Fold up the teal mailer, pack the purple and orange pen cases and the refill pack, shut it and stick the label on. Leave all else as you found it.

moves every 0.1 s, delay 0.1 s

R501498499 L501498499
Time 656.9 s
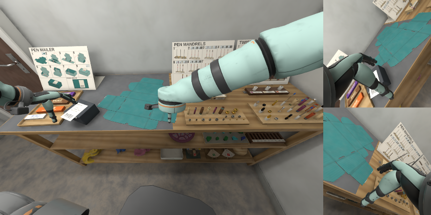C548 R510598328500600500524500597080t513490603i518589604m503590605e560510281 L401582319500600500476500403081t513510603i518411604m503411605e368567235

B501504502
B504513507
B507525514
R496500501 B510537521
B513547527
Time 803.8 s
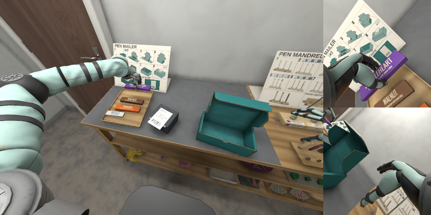C548 R623590301489581557485442580080t513490603i518589604m504589605e600618219 L464600381500600501476501403033t513484605i518438605m504438605e404546307

L541498457499503500500
L541498457499503500500
L541498457499504500500
L540499457499504500500e522497511
L540499457500504499500e527497512
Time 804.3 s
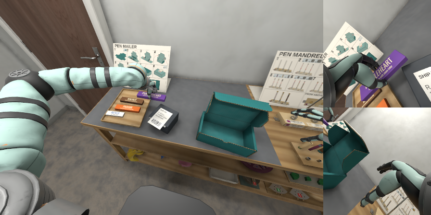C548 R623590301489581557485442580080t513490603i518589604m504589606e600618219 L487600357499600500470500405033t513484605i518438605m504438605e410545310

L540498458500504500500
L540498458499503500500
L540498458499503500500
L541498459499503500500
L542499460500503499500
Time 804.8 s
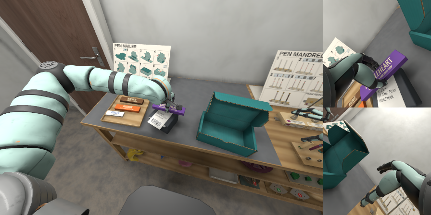C548 R623590301489581557485442580080t513490603i518589604m504589606e600618219 L509600334499600500464500407033t513484605i518438605m504438605e427543316

L543500462
L544501464
L545502466
L547502469
L549501474
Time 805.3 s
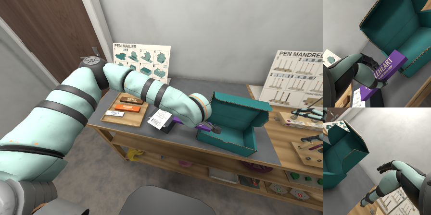C548 R623590301489581557485442580080t513490603i518589604m504589606e600618219 L534601314500600500462500408033t513484605i518438605m504438605e456542318

L551501480
L552500485
L550500488
L536500492
L515499497
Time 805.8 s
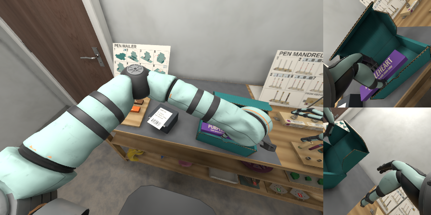C548 R623590301489581557485442580080t513490603i518589604m504589606e600618219 L563602304499600500462499408033t513484605i518438605m504438605e485544307

hold
hold
hold
hold
hold
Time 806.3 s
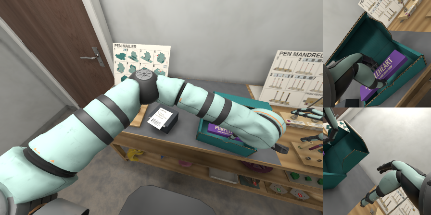C548 R623590301489581557485442580080t513490603i518589604m504589606e600618219 L567603303500600500462500408033t513484605i518438605m504438605e488545305

L499498500
hold
hold
hold
hold
L506505514500502500500
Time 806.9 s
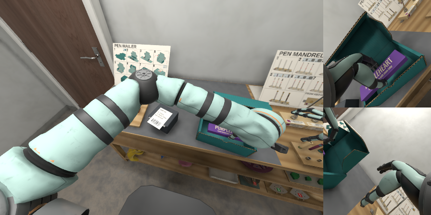C548 R623590301489581557485442580080t513490603i518589604m504589606e600618219 L567603303500600500462500408033t513484605i518438605m504438605e488545306

L513515528500503500500
L510527524500502500500
L505534514
L502533507
L501527503
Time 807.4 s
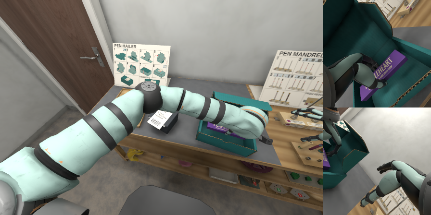C548 R623590301489581557485442580080t513490603i518589604m504589605e600618219 L572614313499600500459499409033t513484605i518438605m504438605e489555304

L500520501
L499514500
L498508499
hold
hold
